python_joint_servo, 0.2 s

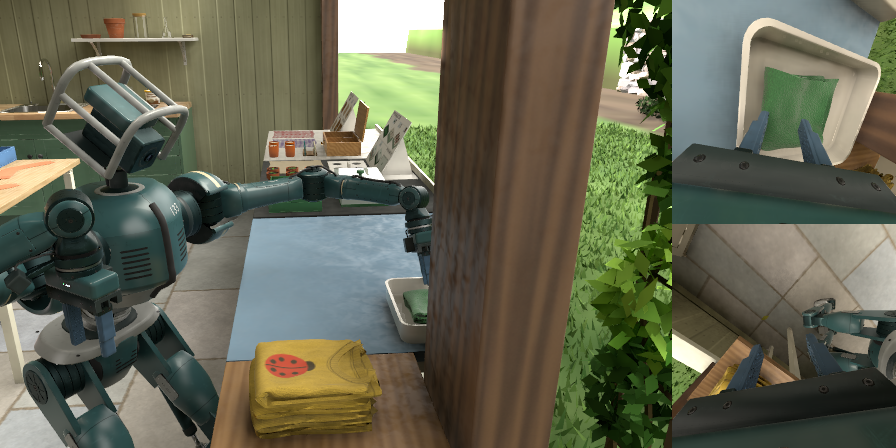R joints 120 75 -86 125 -63 112 -34, 306 -306 1003, 0 0 -100, -100 0 0, 60. L joints 95 62 -95 67 105 -70 35, 581 441 866, 33 -24 -91, 48 -79 38, 42. Torso joints 264. Base. Camera 1005 -768 1454, -47 82 -33, 87 49 -1
right.servo_j([2.094, 1.308, -1.493, 2.181, -1.099, 1.952, -0.600])
right.gripper.move(0.060)
left.servo_j([1.664, 1.086, -1.661, 1.167, 1.840, -1.227, 0.615])
left.gripper.move(0.042)
torso.move(0.264)
base.move(0.000, 0.000, 0.000)

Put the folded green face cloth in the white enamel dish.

left.servo_j([1.701, 1.096, -1.654, 1.174, 1.818, -1.281, 0.633])
left.gripper.move(0.050)
